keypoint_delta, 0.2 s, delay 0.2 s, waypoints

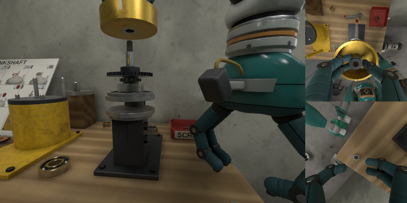R 113 118 152, 0 100 0, -57 0 82, 41, tips 0 -29 130, 12 28 131, -12 29 131. L -42 -128 266, 0 100 1, 99 0 -13, 22, tips 0 21 144, 12 -18 146, -12 -18 146. Base. Head -5 8. Camera 170, 0 14 99, 100 0 0

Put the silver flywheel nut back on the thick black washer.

R499509499502499498498499505t500499500i500500500m500500500 L499497501487499500516500496t500465481i500530486m500530486 B500500500 E503499
